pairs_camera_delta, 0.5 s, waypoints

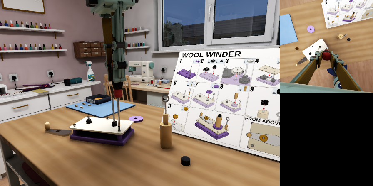R -66 -57 502, 5 98 22, 50 17 -85, 31. Base. Camera 270, -4 -97 -22

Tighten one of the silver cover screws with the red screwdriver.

position x=+0 y=+3 z=-3 rotation rx=+2.3 ry=+45.8 rz=+10.6 grip=-31 | base forward=-1 left=+0 turn_left=+0.0
